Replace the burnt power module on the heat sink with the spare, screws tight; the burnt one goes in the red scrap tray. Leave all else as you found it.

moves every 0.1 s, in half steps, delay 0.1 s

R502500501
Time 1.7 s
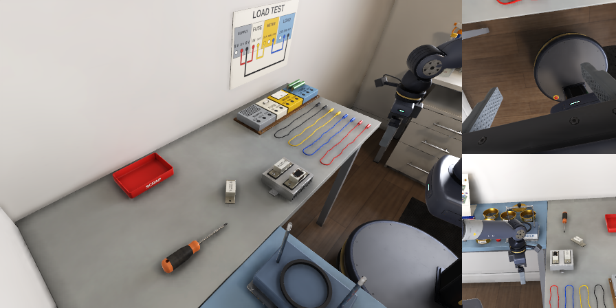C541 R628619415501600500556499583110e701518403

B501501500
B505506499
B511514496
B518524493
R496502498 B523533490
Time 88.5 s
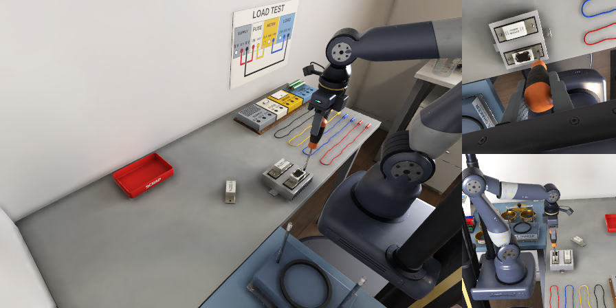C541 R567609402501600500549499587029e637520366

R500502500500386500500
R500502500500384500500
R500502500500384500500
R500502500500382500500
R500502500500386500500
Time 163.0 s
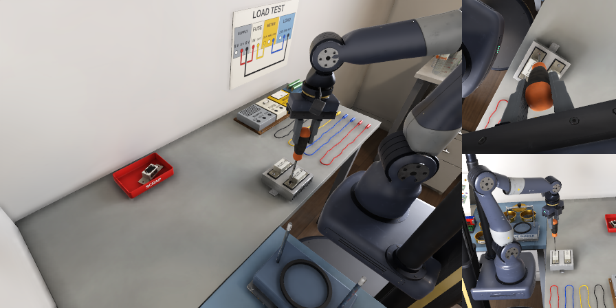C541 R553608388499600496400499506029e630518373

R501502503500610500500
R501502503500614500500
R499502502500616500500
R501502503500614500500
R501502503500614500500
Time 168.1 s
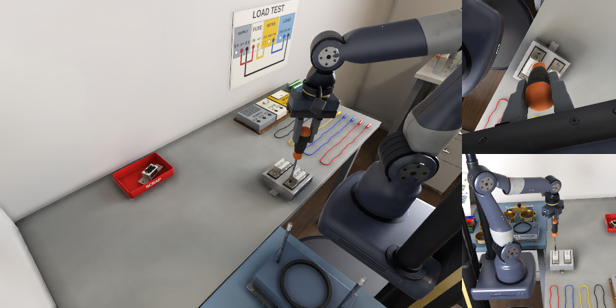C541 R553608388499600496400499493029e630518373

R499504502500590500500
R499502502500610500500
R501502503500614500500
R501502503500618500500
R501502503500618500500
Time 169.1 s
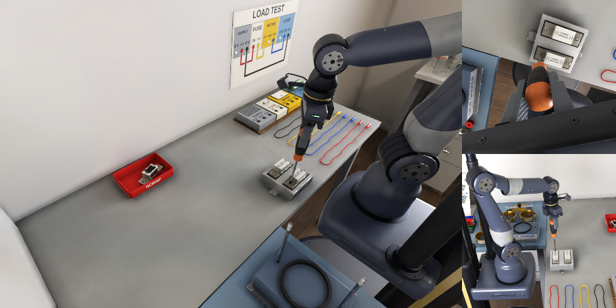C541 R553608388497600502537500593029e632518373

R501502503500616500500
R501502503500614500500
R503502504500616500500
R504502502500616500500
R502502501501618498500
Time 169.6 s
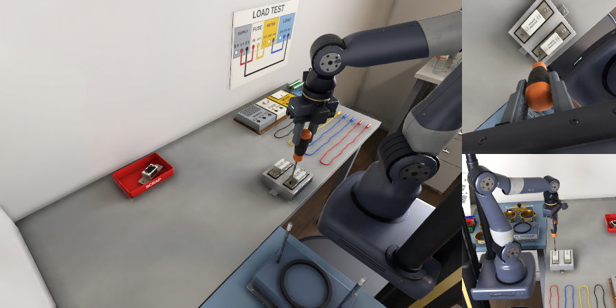C541 R553608388500600503599500512029e630518374

R502502501501616498500
R504502502500614500500
R504502502500616500500
R502502501501618498500
R502502501501614498500
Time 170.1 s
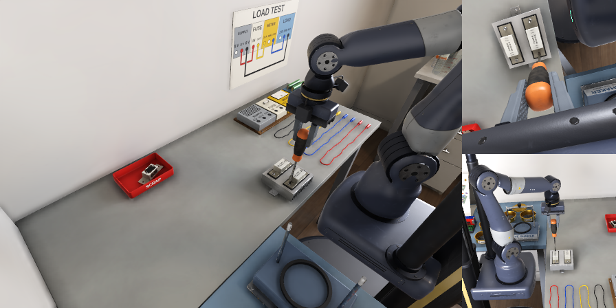C541 R553608388503600501557499418029e628518374

R502502501500608500500
R502502501500570500500
hold
hold
hold
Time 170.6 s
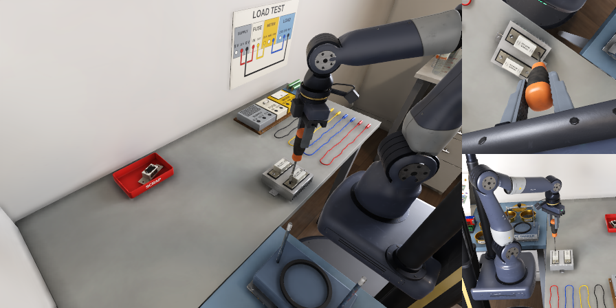C541 R553608388503600499510499401029e628518374

R502496501
R502490501500494500500
R501490503500454500500
R501494503500410500500
R501498503502390501500
R502498501502388501500
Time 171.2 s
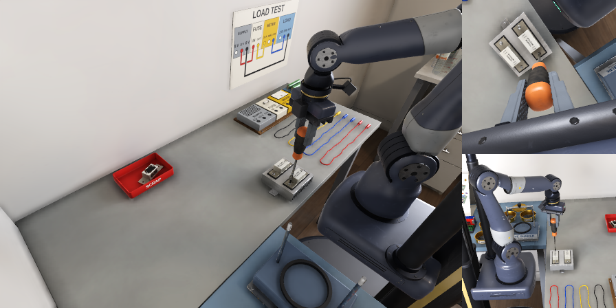C541 R553607388503600501561500421029e629518374

R502500501500388500500
R499500502500388500500
R499500502500386500500
R500498500500384500500
R500498500500386500500
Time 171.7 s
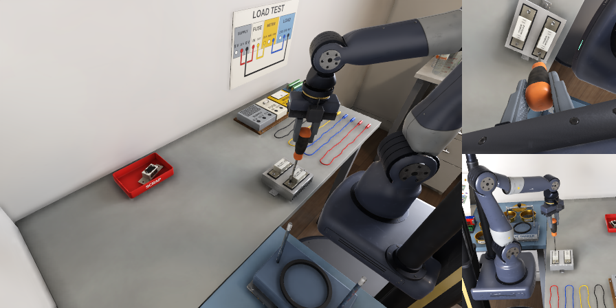C541 R553607388500600503599499516029e631518374

R499498502502386501500
R499500502502386501500
R500500500500386500500
R500498500500386500500
R500498500502386501500
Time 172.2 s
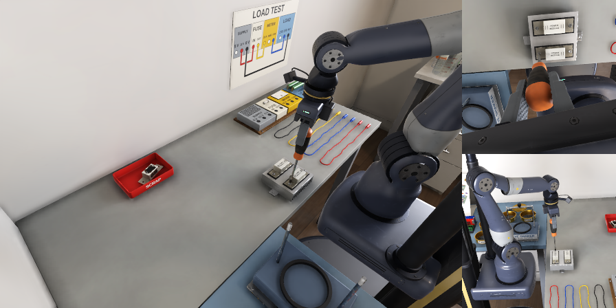C541 R553607388497600502534500594029e632518373

R500500500502386501500
R502500501501386498500
R502500501501388498500
R502498501502386501500
R503498499502386501500
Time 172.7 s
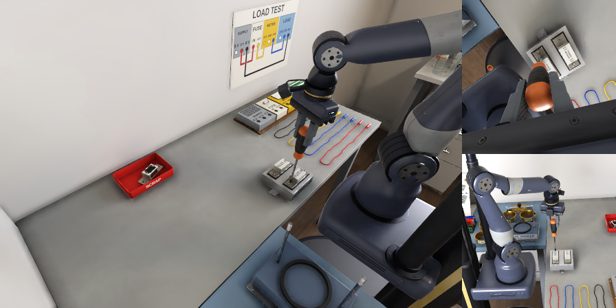C541 R553607388497600499434499575029e632518373

R503500499500386500500
R500500500500384500500
R502500501500394500500
R502506501500434500500
R502512501500484500500
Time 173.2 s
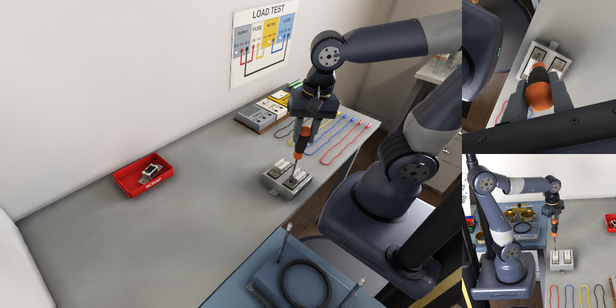C541 R553608388499600497400499492029e630518373

R500510500500544500500
R499504502500590500500
R499502502500610500500
R501502503500614500500
R501502503500616500500
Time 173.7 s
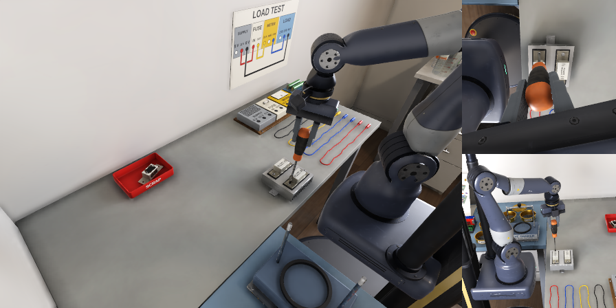C541 R553608388497600498421499562029e631518373

R501502503500616500500
R501502503500616500500
R501502503500614500500
R501502503500616500500
R501502503500618500500
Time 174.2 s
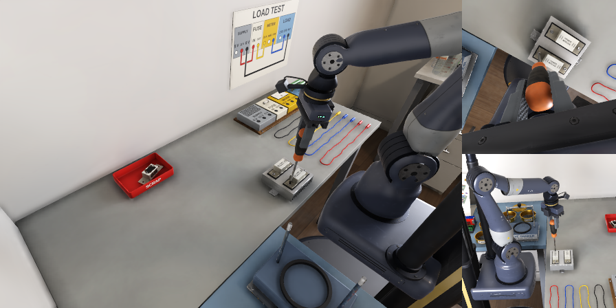C541 R553608388497600501516500599029e632518373

R501502503500618500500
R501502503500614500500
R501502503500616500500
R503502504500616500500
R504502502500616500500
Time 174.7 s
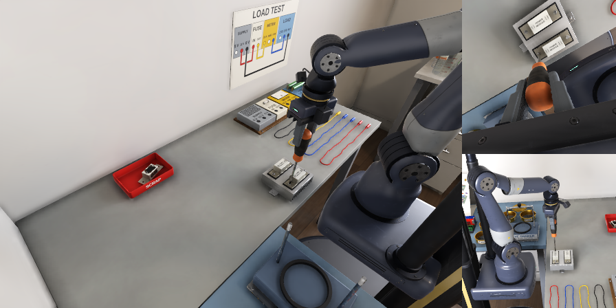C541 R553609388500600503595500533029e630518374

R504502502501616498500
R502502501501616498500
R502502501501618498500
R502502501500616500500
R504502502500614500500
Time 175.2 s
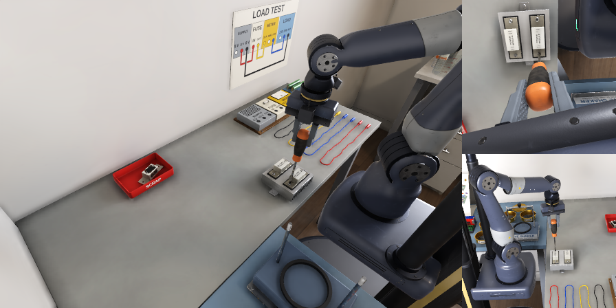C541 R553609388502600502574499432029e629518374

R502502501500616500500
R502502501500608500500
R502502501501566498500
R501502503501526498500
hold
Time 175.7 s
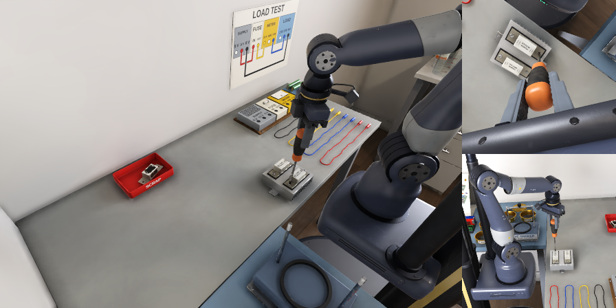C541 R553609388503600499510499401029e628518374

hold
R502496501
R502490501500492500500
R502488501500452500500
R501494503502410501500
R501498503502390501500
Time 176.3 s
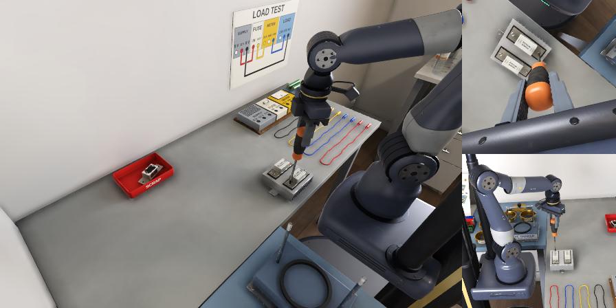C541 R553607388503600500534499406029e629518374

R502500501500388500500
R502500501500386500500
R499500502500386500500
R499498502500386500500
R499498502500386500500
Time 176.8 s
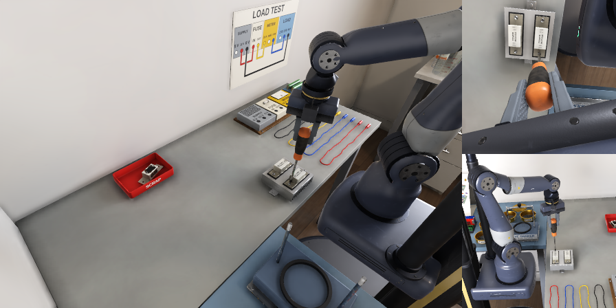C541 R553607388501600503599499484029e630518374

R500500500502386501500
R500500500502384501500
R500498500500388500500
R499498502500386500500
R500500500500386500500
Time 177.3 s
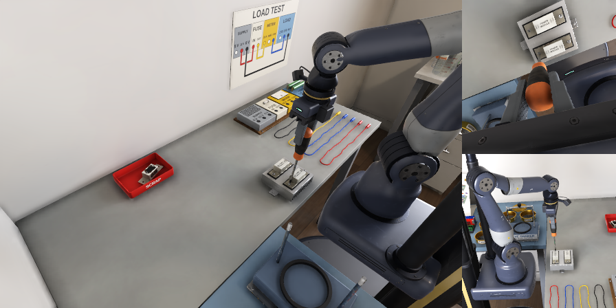C541 R553607388498600502562500578029e632518373

R502500501502386501500
R502498501502388501500
R500498500503386499500
R500500500501384498500
R502500501500384500500
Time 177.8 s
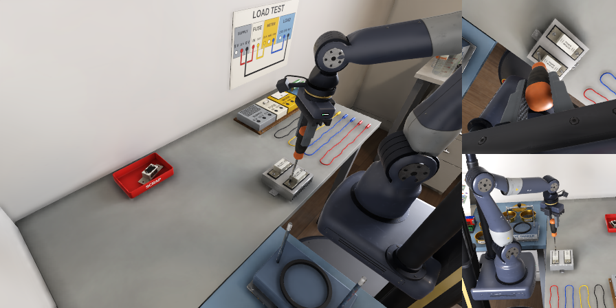C541 R553607388497600500461499592029e632518373

R502498501500386500500
R503498499502388501500
R501500498502388501500
R502500501500392500500
R502506501500432500500
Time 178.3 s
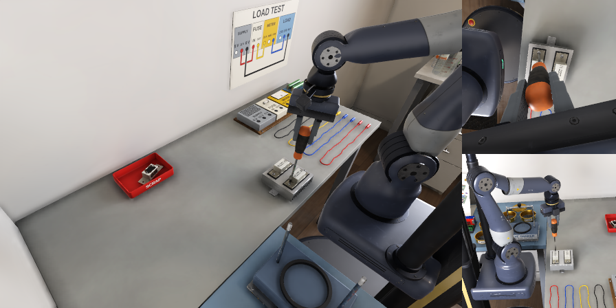C541 R553607388499600497401499510029e631518373

R502512501500484500500
R500510500500542500500
R499504502500590500500
R499502502500610500500
R501502503500616500500
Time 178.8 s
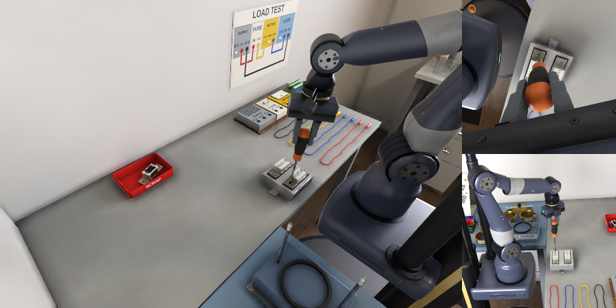C541 R553609388498600497406499534029e631518373

R501502503500618500500
R501502503500616500500
R501502503500616500500
R501502503500616500500
R501502503500616500500
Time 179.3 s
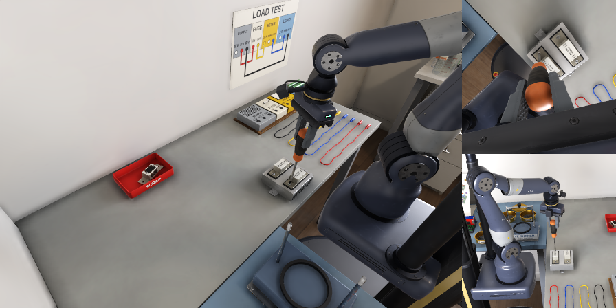C541 R553609388497600500485499599029e632518373

R501502503500616500500
R501502503500616500500
R501502503500614500500
R503502504500616500500
R503502504500616500500
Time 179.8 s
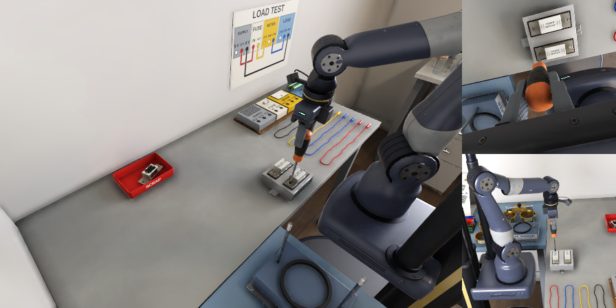C541 R553609388499600503580499561029e631518374

R503502504500616500500
R501502503501616498500
R502502501501616498500
R504502502500616500500
R504502502500616500500
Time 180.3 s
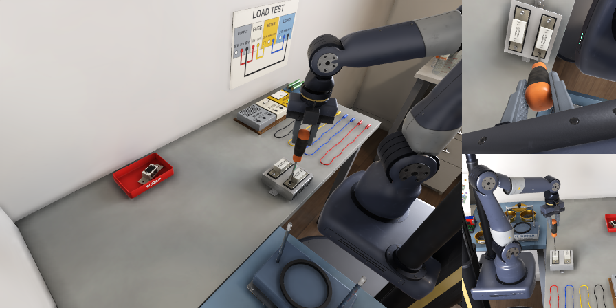C541 R553609388502600502591499459029e629518374

R502502501501614498500
R502502501501614498500
R502502501500608500500
R502502501500570500500
hold
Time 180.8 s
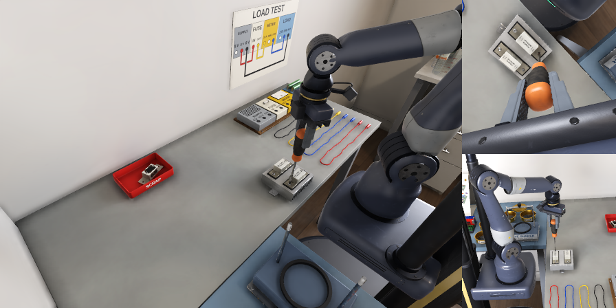C541 R553609388503600499515499401029e628518374

R502502501500506500500
hold
hold
R502496501
R502490501501492498500
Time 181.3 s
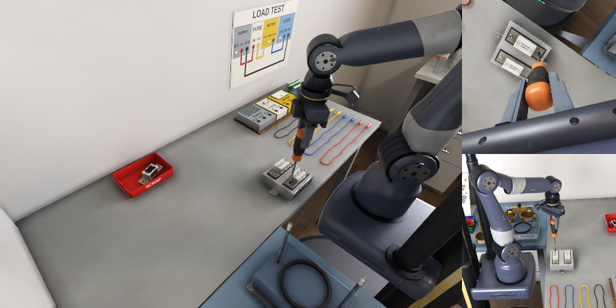C541 R553609388503600499510499400029e629518374

R501488503501452498500
R501494503500410500500
R501498503500390500500
R501500503500386500500
R500500500500388500500
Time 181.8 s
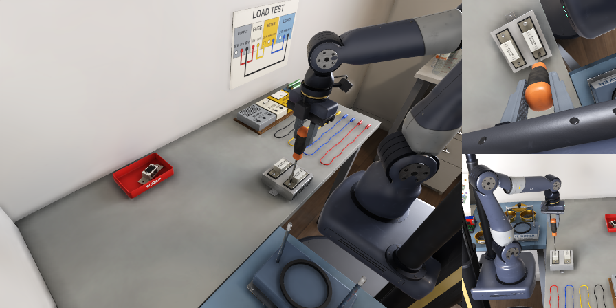C541 R553607388503600502577499436029e629518374

R500500500500388500500
R499498502500386500500
R499498502500384500500
R500500500500386500500
R500500500500386500500
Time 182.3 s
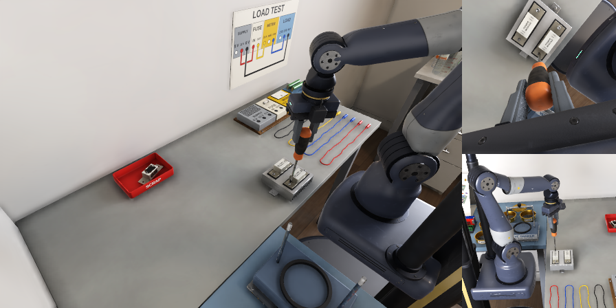C541 R553607388500600503593499536029e631518374

R500498500500386500500
R500498500500386500500
R500500500500386500500
R502500501500386500500
R502498501502384501500
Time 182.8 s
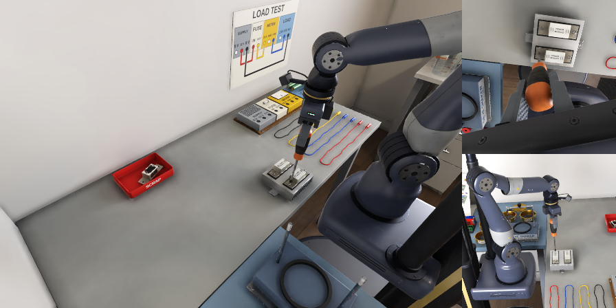C541 R553607388497600501513499599029e632518373

R500498500502386501500
R500500500500384500500
R502500501500386500500
R502500501500386500500
R502498501502386501500
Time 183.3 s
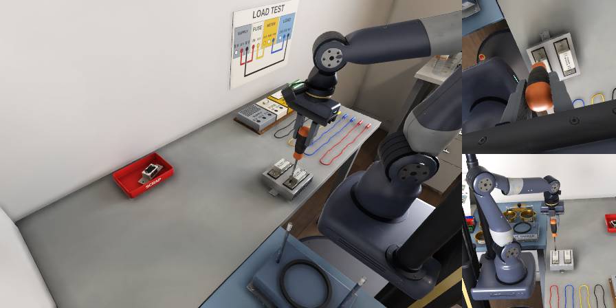C541 R553607388497600498420499559029e632518373

R502498501502384501500
R502500501500394500500
R500508500500434500500
R500512500500484500500
R502508501500540500500
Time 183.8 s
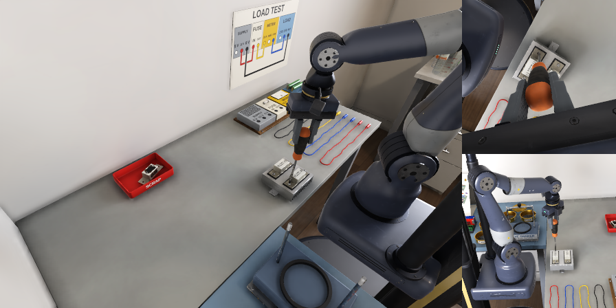C541 R553609388499600497400499492029e630518373

R501504503500584500500
R499502502500604500500
R499502502500608500500
R501502503500610500500
R501502503500610500500
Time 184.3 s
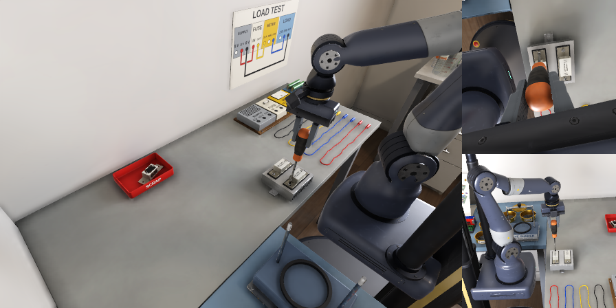C541 R553609388497600498433500574029e631518373

R501502503500608500500
R501502503500608500500
R501502503500608500500
R501502503500610500500
R501502503500610500500
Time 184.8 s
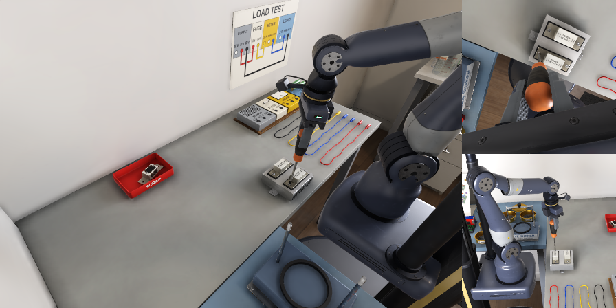C541 R553609388497600501527500596029e631518373

R501502503500600500500
R501502503502562501500
R501502503502524501500
hold
hold
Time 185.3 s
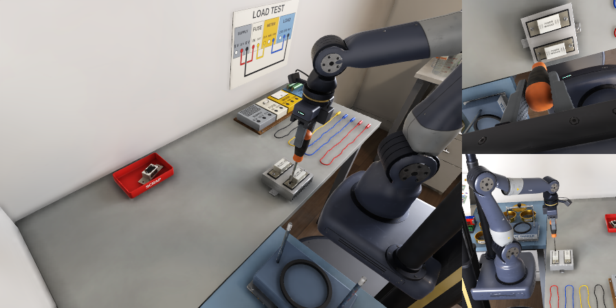C541 R553609388498600502568500573029e631518374

R501504503502516501500
R501504503502532501500
R501504503500540500500
R501504503500540500500
R501504503502540501500
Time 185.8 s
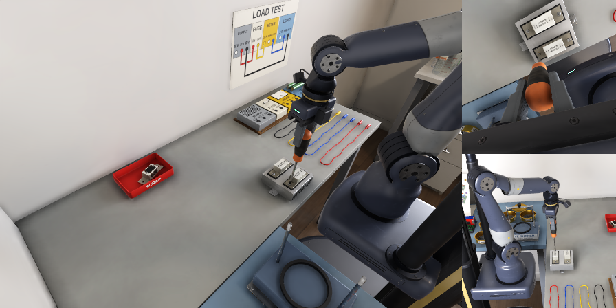C541 R553609388499600502584500554029e631518374

R501504503502540501500
R501504503500540500500
R501504503500540500500
R502504501502532501500
R502504501502522501500
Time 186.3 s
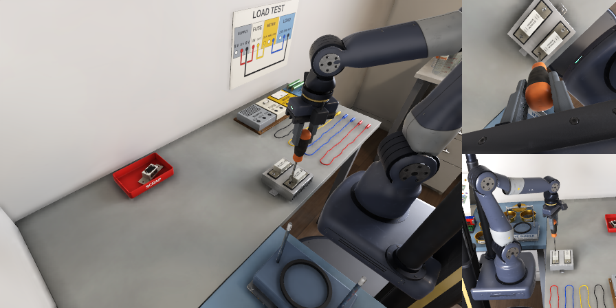C541 R553609388500600503597500524029e630518374

R501504503500518500500
R501504503500516500500
R501504503500516500500
R502504501500516500500
R502504501500518500500
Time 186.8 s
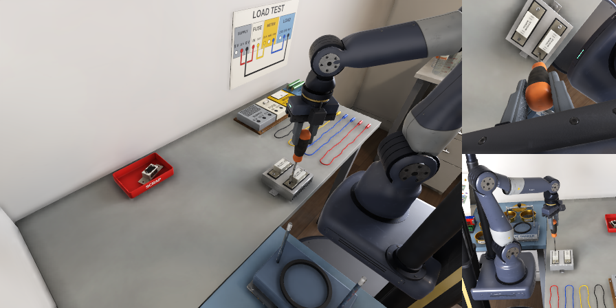C541 R553609388500600503599499513029e630518374

R502504501502518501500
R501504503500516500500
R501504503500516500500
R501504503500518500500
R502504501500518500500
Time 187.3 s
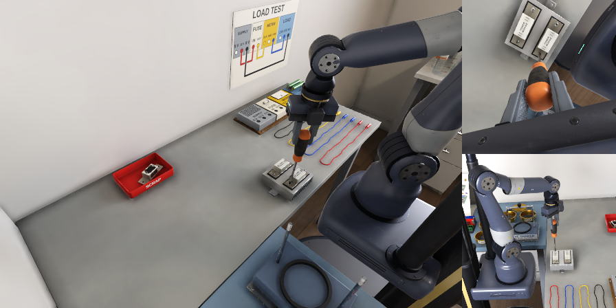C541 R553609388500600503600499501029e630518374

R502504501500518500500
R502504501500518500500
R501504503500518500500
R500500500500498500500
hold
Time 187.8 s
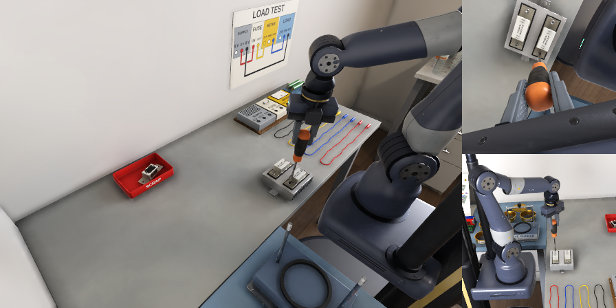C541 R553609388501600503600500493029e630518374

R502500501
hold
hold
R502478501500494500500
R503458504500486500500
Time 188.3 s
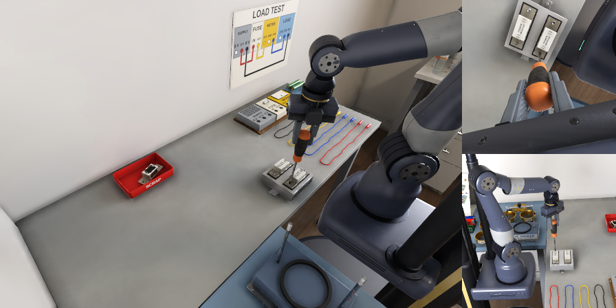C541 R553607388500600503600500496029e631518374

R505460507500456500500
R508474511500424500500
R511488513500404500500
R513496514500396500500
R513500514503394499500
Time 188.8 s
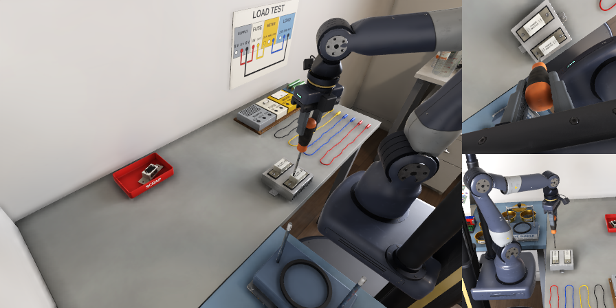C541 R555601391499600502579500561029e635519372

R513500514503396499500
R513500514500396500500
R513498514500394500500
R513498514500394500500
R513500514500394500500
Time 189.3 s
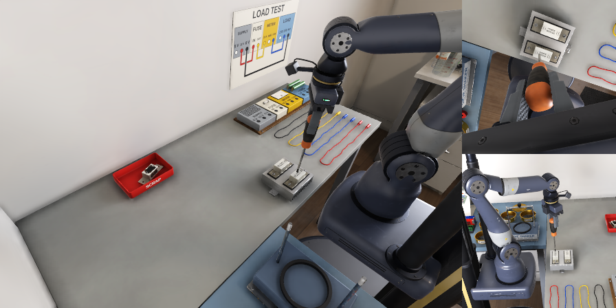C541 R559601394497600500493500600029e638520370

R513500514502396501500
R513500514502394501500
R513498514502394501500
R513498514500392500500
R513500514501396498500
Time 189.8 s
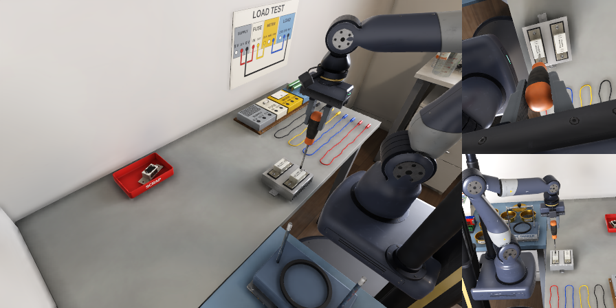C541 R562601397498600498413499549029e638520367

R513500514502394501500
R513500514500394500500
R516498513500396500500
R513498514500400500500
R511502513500408500500
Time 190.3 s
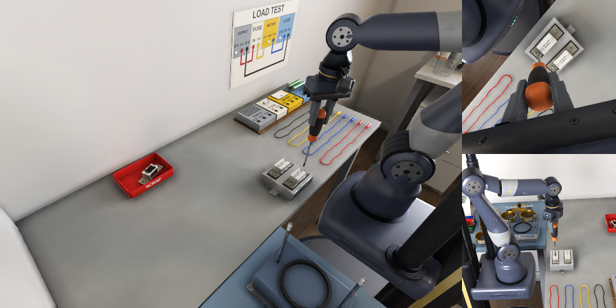C541 R566601401501600497410499456029e638520366

R509514509500436500500
R506524505500464500500
R504516502502484501500
hold
R500500500
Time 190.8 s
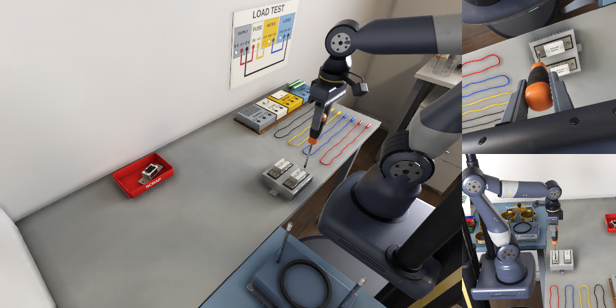C541 R567605402502600498430500429029e637520366

hold
hold
R502508501
R503516499
R501518498
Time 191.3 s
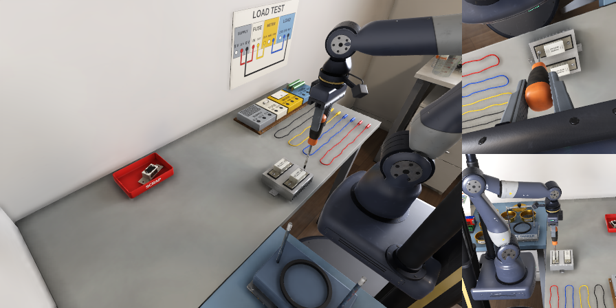C541 R567607402502600498430500429029e637520366

R501514498500508500500
R500508500500548500500
R500506500498592499500
R500506500498614499500
R500506500500618500500
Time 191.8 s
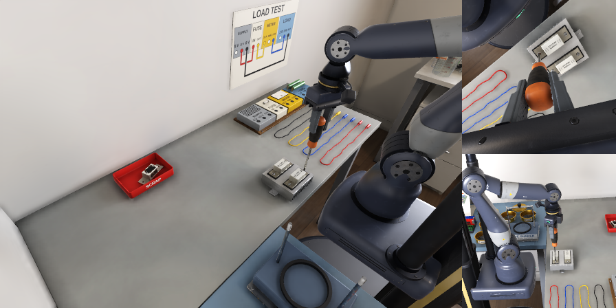C541 R567608402500600497403500478029e636520366

R500506500500616500500
R500506500500616500500
R499506502499618502500
R501506503499620502500
R499506502498618499500
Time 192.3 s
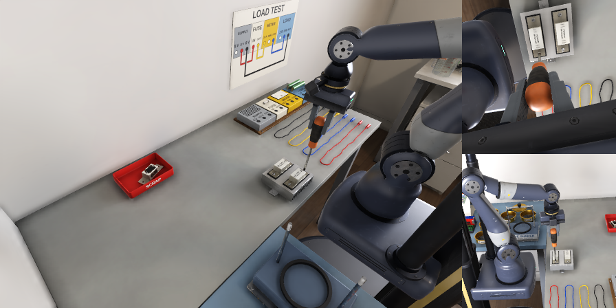C541 R567608402497600499435499576029e638520365

R499506502500616500500
R502506501500618500500
R502506501499618502500
R501506503499616502500
R501506503498616499500
